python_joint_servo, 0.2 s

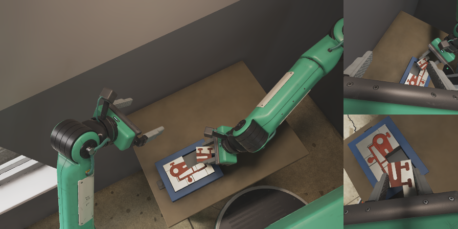R joints 98 10 -98 120 -113 58 54, 416 158 96, 23 50 -84, 90 -43 0, 50. L joints 69 59 -25 108 -69 94 -18, 525 291 341, 25 -66 -70, -94 -34 -1, 110. Torso joints 570. Camera 224 278 981, 39 -8 -92, -43 -89 -10
right.servo_j([1.714, 0.169, -1.714, 2.089, -1.979, 1.013, 0.948])
right.gripper.move(0.050)
left.servo_j([1.197, 1.036, -0.444, 1.893, -1.200, 1.642, -0.312])
left.gripper.move(0.110)
torso.move(0.570)

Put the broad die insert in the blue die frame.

right.servo_j([1.709, 0.153, -1.713, 1.996, -1.854, 0.914, 0.669])
right.gripper.move(0.038)
left.servo_j([1.196, 1.037, -0.444, 1.894, -1.200, 1.641, -0.312])
